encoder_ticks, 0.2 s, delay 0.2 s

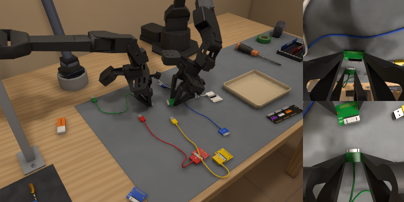R joints 71 51 50 -4 66 -156, 275 101 15, 14 19 -97, 74 -67 -2, 25. L joints 34 21 110 38 55 -113, 326 167 15, -28 -42 -86, 84 -55 0, 34. Camera 740 -326 498, -58 55 -61, 69 72 -1
2852,2629,2615,2000,2804,271,25,2436,2284,3301,2477,2676,766,34

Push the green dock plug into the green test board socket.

2852,2620,2637,1994,2771,267,20,2435,2284,3301,2477,2676,766,24
